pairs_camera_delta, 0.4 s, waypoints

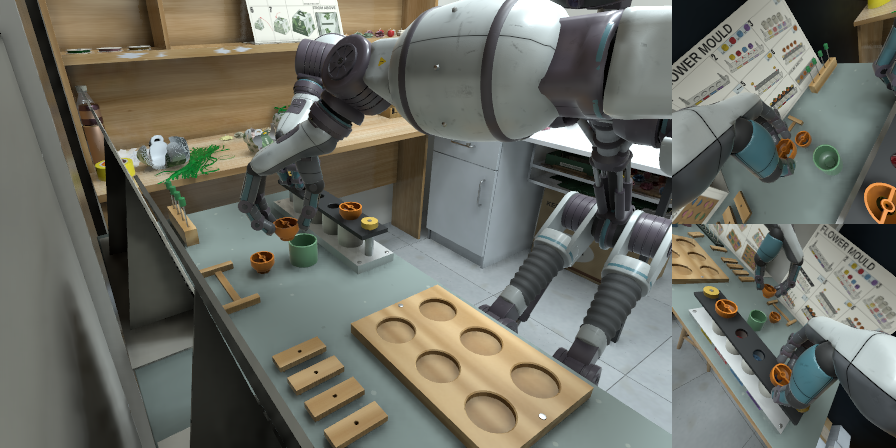R -72 -103 902, 5 90 43, -53 39 -75, 40, tips 21 24 153, 34 86 155, 9 85 154. L -80 -6 675, 1 89 45, 100 -3 4, 33, tips 22 -31 153, 34 -85 154, 9 -85 154. Camera 408, -2 -89 -45

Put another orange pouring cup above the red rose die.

R: position x=-21 y=-35 z=-18 grip=+6 thumb thumb_x=+0 thumb_y=+0 thumb_z=+0 index index_x=+0 index_y=+5 index_z=+0 middle middle_x=+0 middle_y=+6 middle_z=+0 | L: position x=+40 y=-54 z=+62 rotation rx=-0.1 ry=-0.3 rz=-0.3 grip=-15 thumb thumb_x=+0 thumb_y=-7 thumb_z=-1 index index_x=-1 index_y=+4 index_z=-1 middle middle_x=+0 middle_y=+4 middle_z=-1
